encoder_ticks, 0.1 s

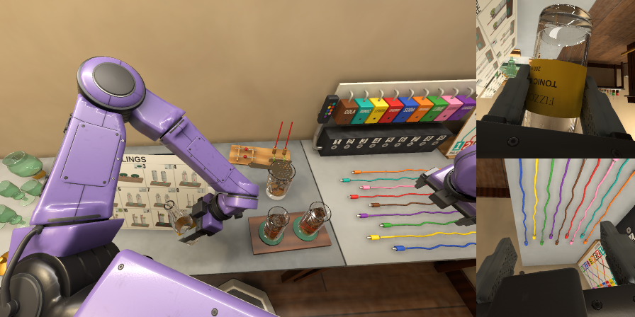R joints 148 67 36 122 -72 -101 -51, 488 -377 1115, 33 -38 -86, 76 65 0, 94. L joints 119 21 42 129 84 113 -19, 240 231 1001, -43 68 -60, -88 -45 12, 52. Torso joints 827. Base. Head 20 51. Camera 122 26 1537, 59 21 -78, 34 -94 0
3731,2805,2453,3433,1232,903,1464,94,3403,2290,2530,3518,3005,3329,1830,52,827,0,0,2048,2275,2627

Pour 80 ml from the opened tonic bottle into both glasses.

3731,2805,2453,3434,1232,903,1464,94,3317,2204,2469,3550,2892,3267,1933,43,827,0,0,2048,2274,2627
